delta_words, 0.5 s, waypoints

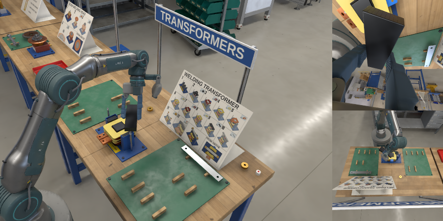R -94 749 864, 2 86 -51, 100 0 4, 50. Base. Camera 929, 3 63 77, 100 -4 0

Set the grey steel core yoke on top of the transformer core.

R left 52 down 2 away 40 ccw 21 tipleft 1 close 10 B500500500
